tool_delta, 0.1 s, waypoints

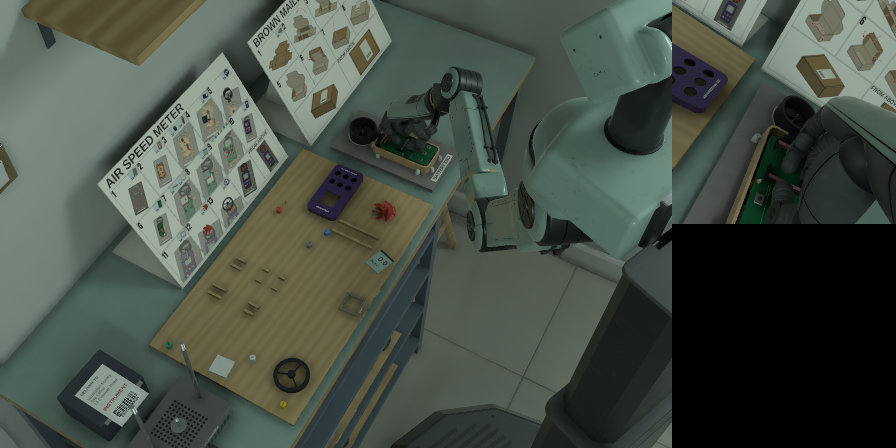R 141 1472 1292, 2 100 -6, -80 6 60, 2, tips 22 41 129, 24 72 131, 8 52 88, -14 48 78. Base. Camera 2288, -1 81 59, 100 1 0

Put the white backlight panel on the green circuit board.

R497500488500500500501t500499500i500500499m500500501r500500501 B501500500
